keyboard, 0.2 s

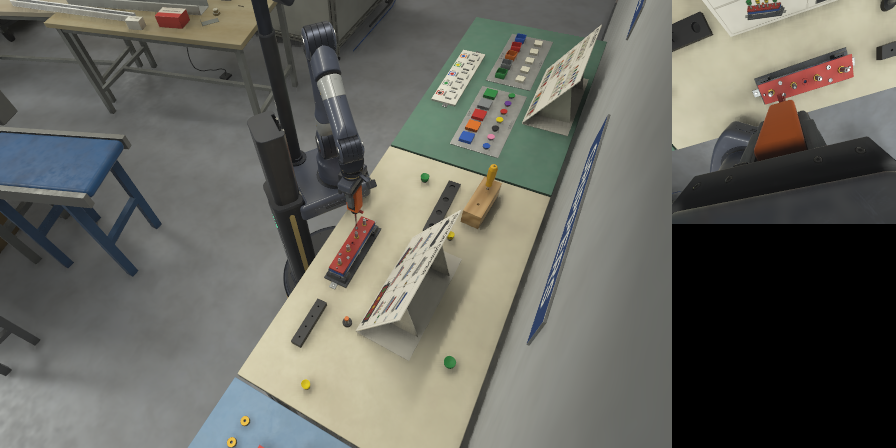R -36 1116 913, 0 100 0, -51 0 -86, 42. Base. Camera 1356, -7 81 59, 100 9 0

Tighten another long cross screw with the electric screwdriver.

> f4 x10
